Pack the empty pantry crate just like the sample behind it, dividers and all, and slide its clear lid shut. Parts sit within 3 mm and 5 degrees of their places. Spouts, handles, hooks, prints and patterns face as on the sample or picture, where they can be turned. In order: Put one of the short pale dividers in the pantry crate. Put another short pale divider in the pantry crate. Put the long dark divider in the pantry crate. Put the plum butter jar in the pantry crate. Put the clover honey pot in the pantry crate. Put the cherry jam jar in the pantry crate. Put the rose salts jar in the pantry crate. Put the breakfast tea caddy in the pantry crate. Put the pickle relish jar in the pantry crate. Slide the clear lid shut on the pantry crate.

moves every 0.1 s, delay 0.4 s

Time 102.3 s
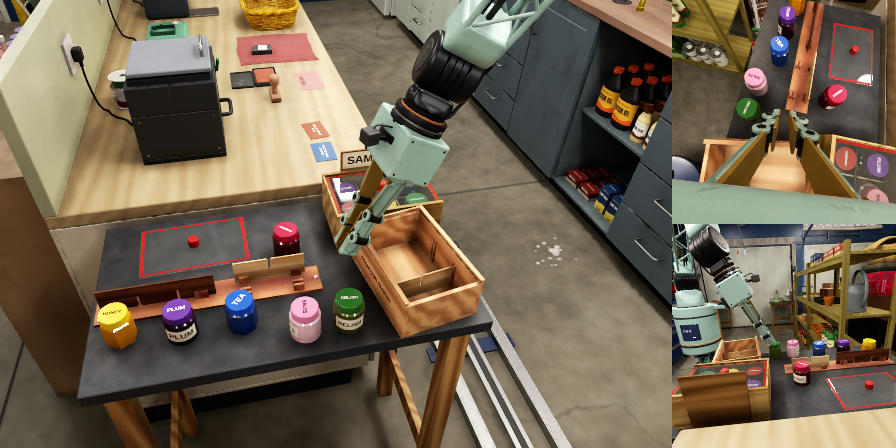C540 R505656421458589486470501595016e594486382

R464507506
R475504504
R488502502
hold
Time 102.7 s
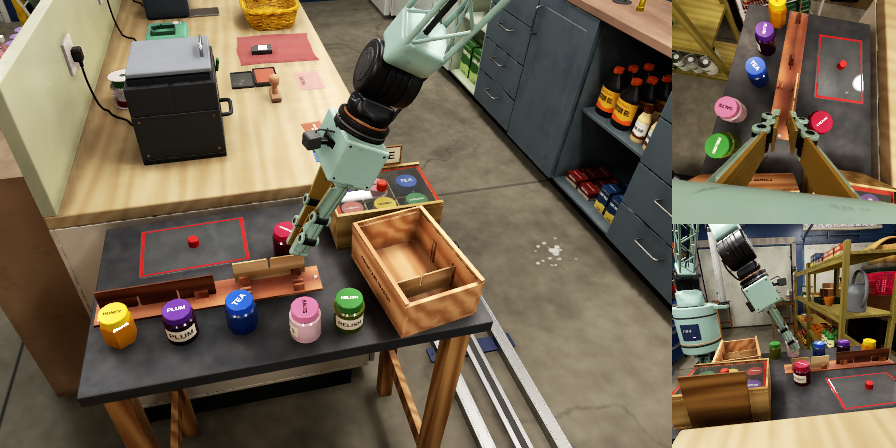C540 R483660424457589487475502597016e582497382

R499500500501501502500
hold
hold
R497509499
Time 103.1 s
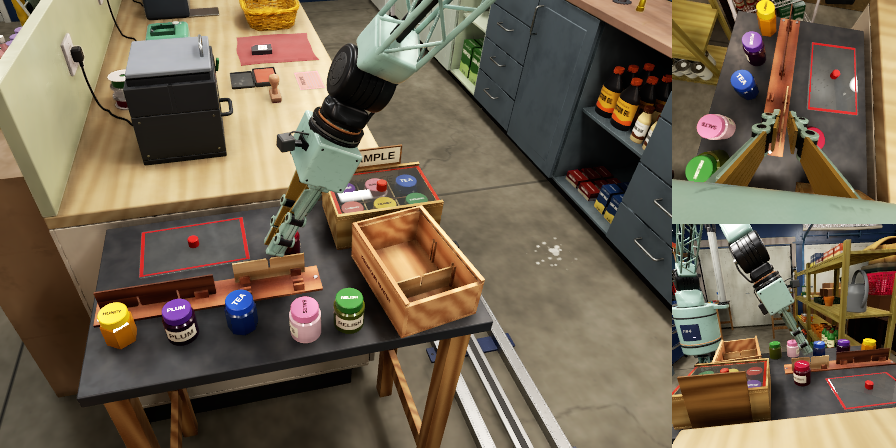C540 R474662425456589488476501597016e576503382

R493516498500501500500
R492521497
R494518498
R495515499
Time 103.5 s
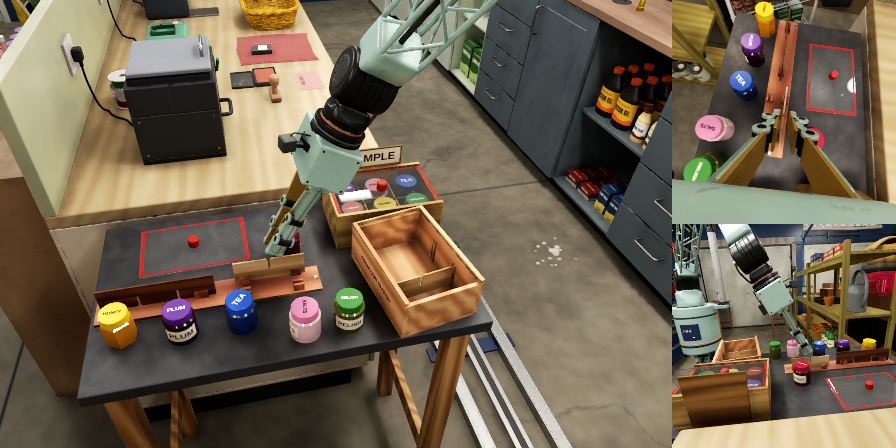C540 R474662426455589489477500597016e576503381

R496513500
R498508499
hold
R500500500
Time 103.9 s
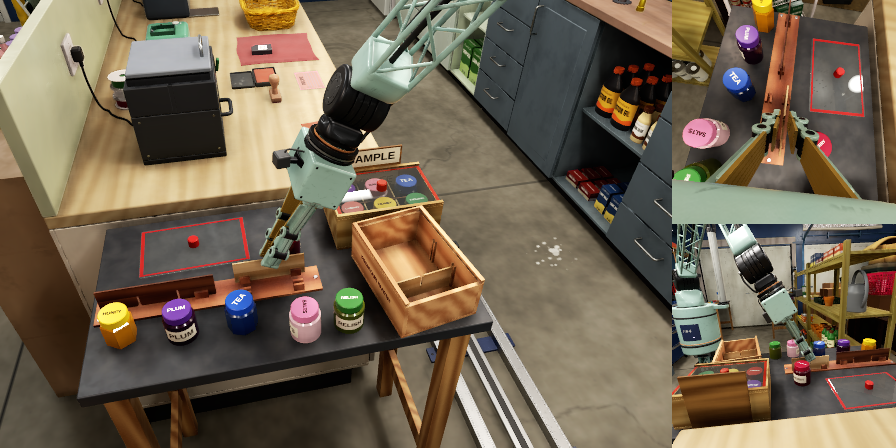C540 R471669425455589490478500597016e573508382

R500500500500500500484
hold
hold
hold
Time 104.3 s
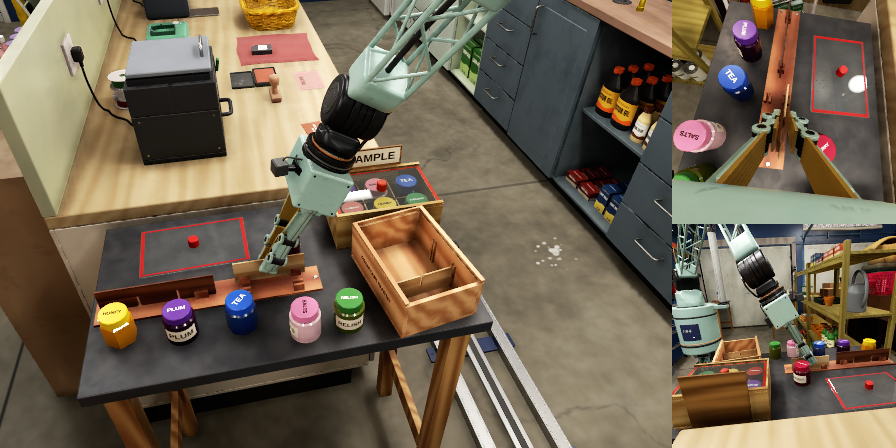C540 R470672424455589490478500597016e571511383

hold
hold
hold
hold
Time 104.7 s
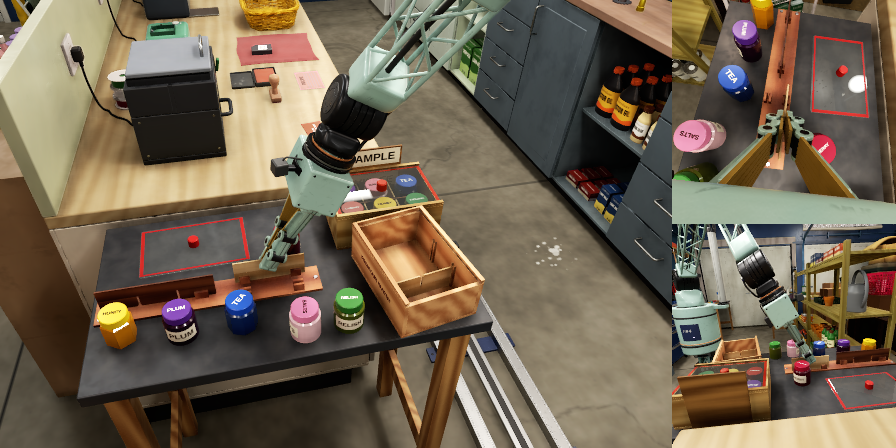C540 R470672424455589490478500597002e571511383

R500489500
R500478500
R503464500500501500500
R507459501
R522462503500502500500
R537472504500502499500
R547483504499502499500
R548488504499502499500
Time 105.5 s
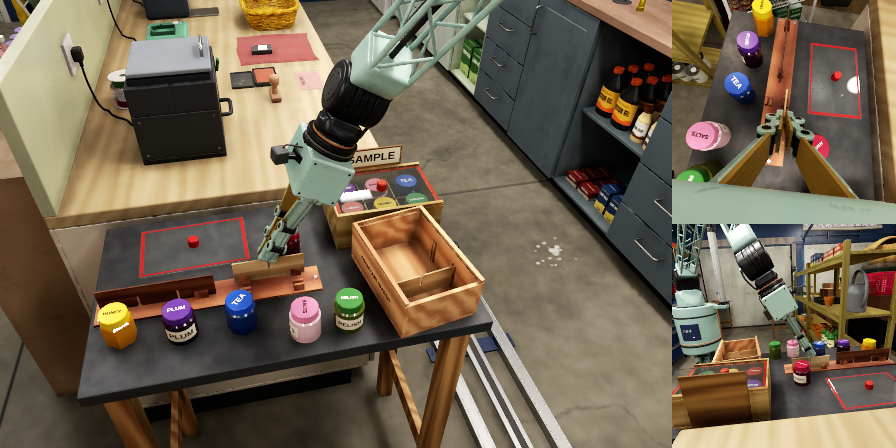C540 R471664424454588490478500598004e574505381

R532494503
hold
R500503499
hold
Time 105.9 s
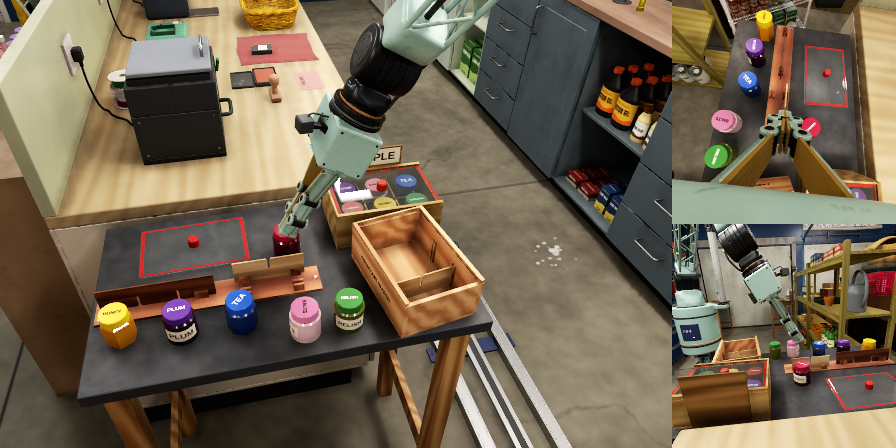C540 R481652426454588492481499598000e584492379

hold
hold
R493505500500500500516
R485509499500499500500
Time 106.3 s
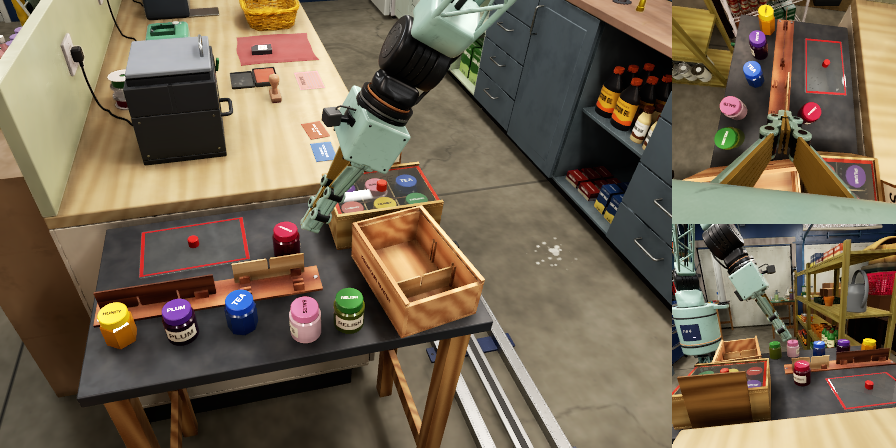C540 R491650427454588492483500598000e589488379

R476516499500498500500
R472519499500498500500
R471520499500498501500
R473518498500498501500
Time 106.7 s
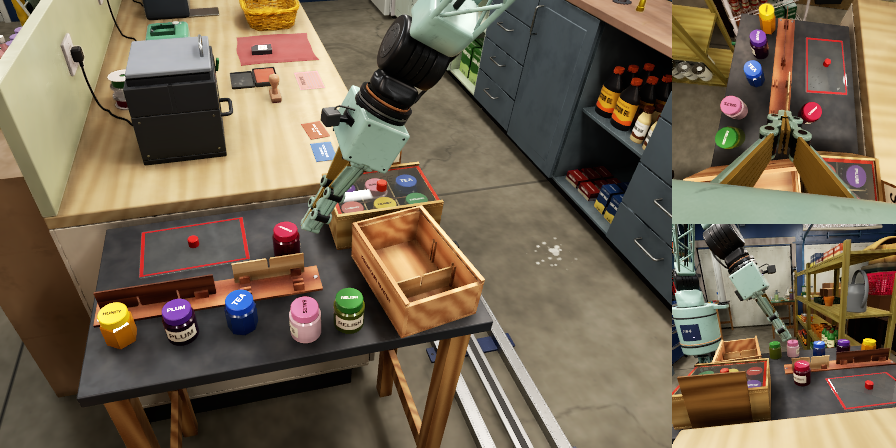C540 R491650426454589492483500598000e588489379

R481512499501498501500
R487508500
R494504500
R498501500500500501500
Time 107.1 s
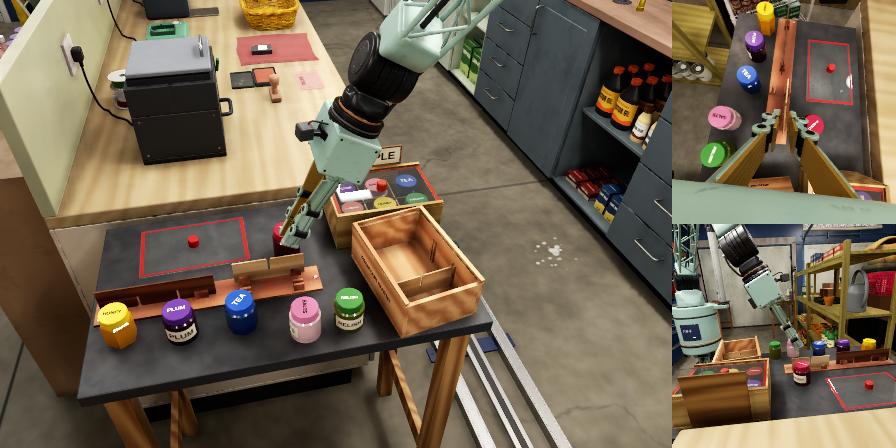C540 R480658426455589490479501598016e580498381

hold
R500499500500500501500
hold
hold
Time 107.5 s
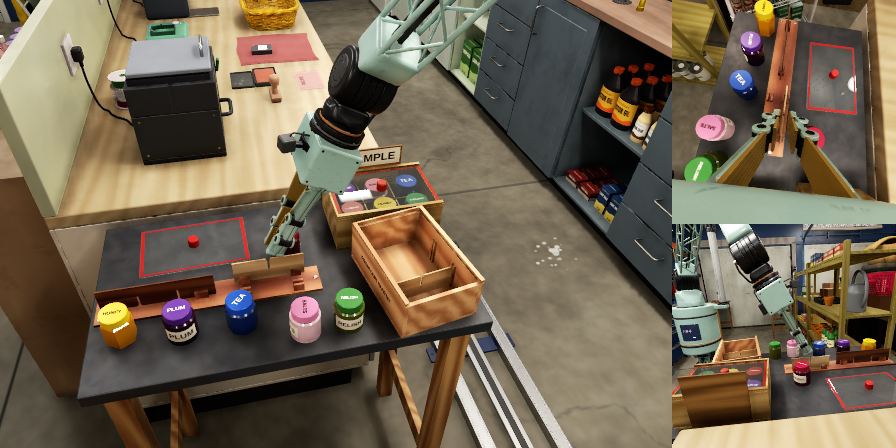C540 R474662426456589489477500597016e576503381

R496509499
R493516499
R492520499
R493517499
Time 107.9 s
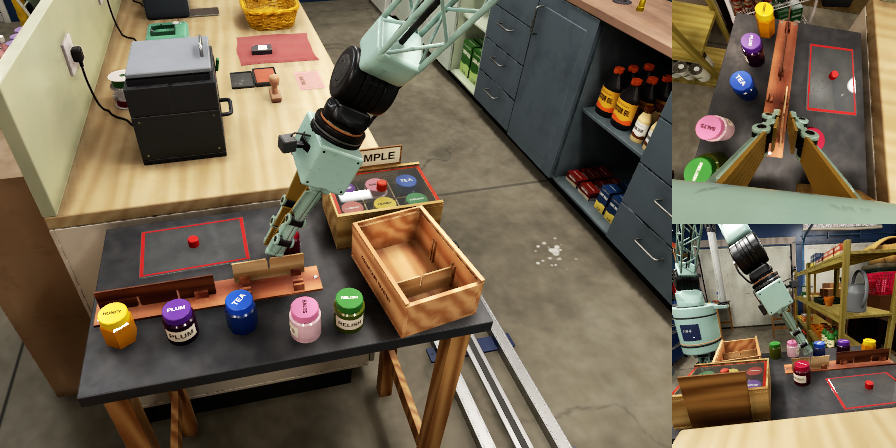C540 R474662425455589489477500597016e576503381

R494515499
R496514499
R498509499
hold
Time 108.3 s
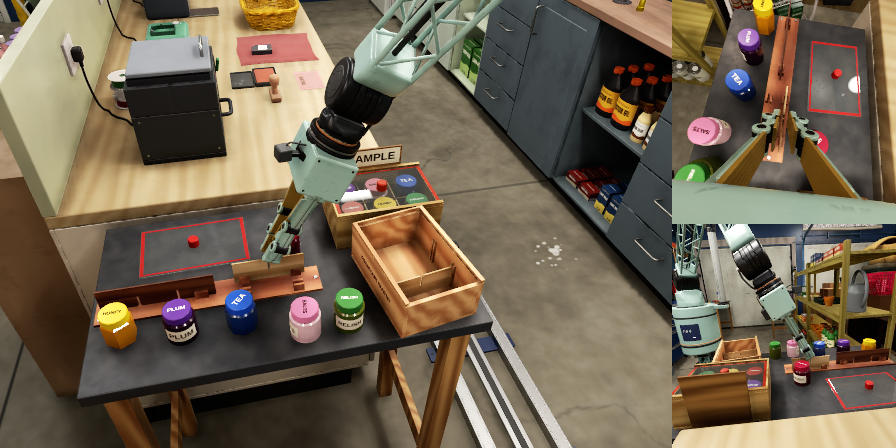C540 R472667425455589489477500597016e574507382

hold
R501499500500501500484
hold
R500500500500500500500
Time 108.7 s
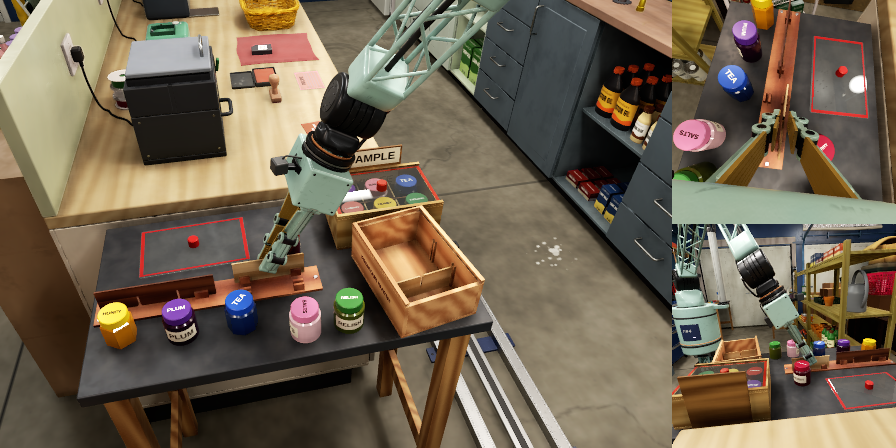C540 R470672425455588489477500597016e571511383

hold
hold
hold
hold
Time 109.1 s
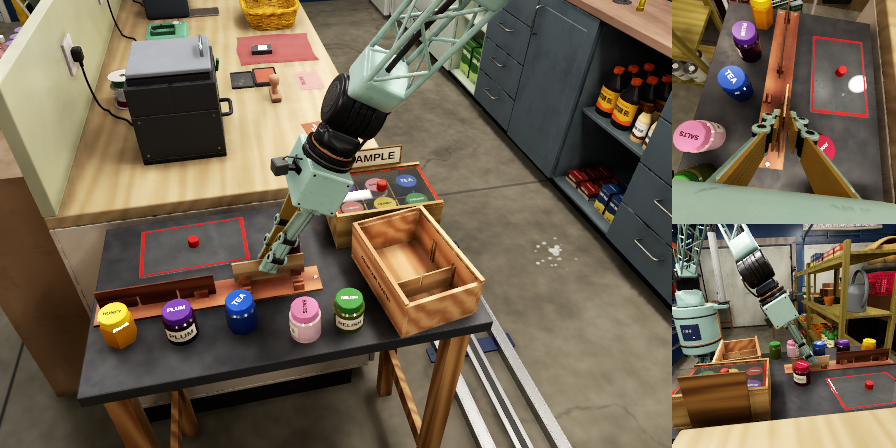C540 R470672425455588490478500598016e571511383

hold
R500490500
R500478500
R503463501500501500500
R508458501
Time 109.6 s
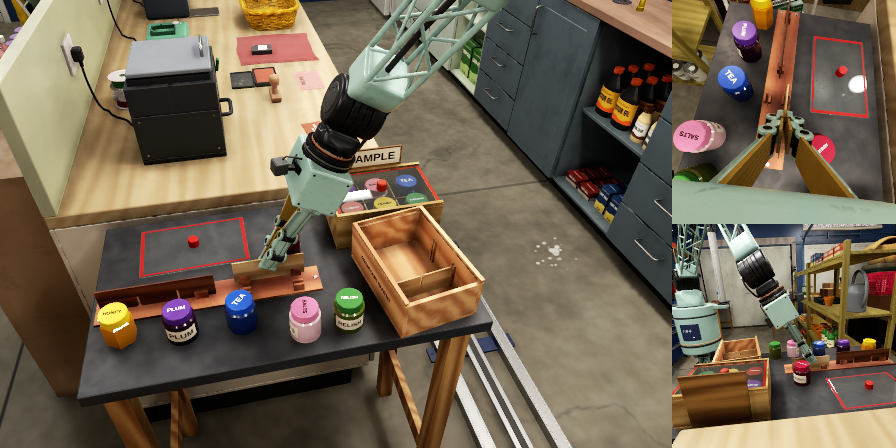C540 R470672425455588489478500597002e571511383

R522462502500502499500
R537472503500502499500
R547483504499502500500
R552487505499502500500
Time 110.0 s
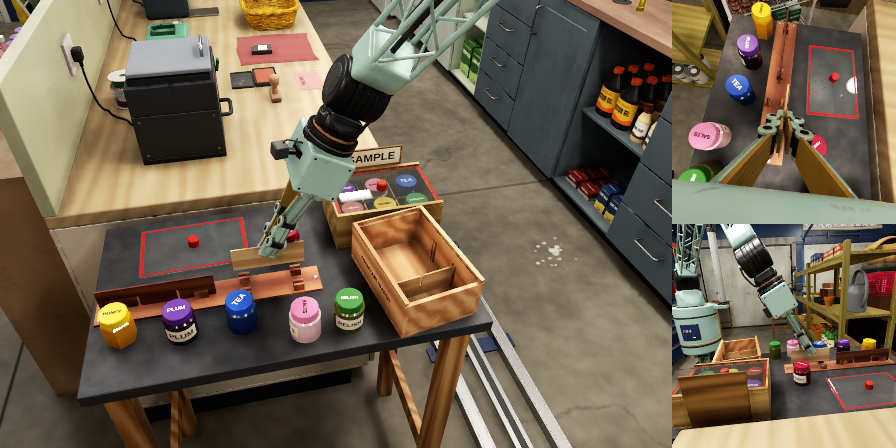C540 R471662425454588490479500598002e574505381

R553489504499502499500
R552490504499502498500
R552491504
R553493504499501498500
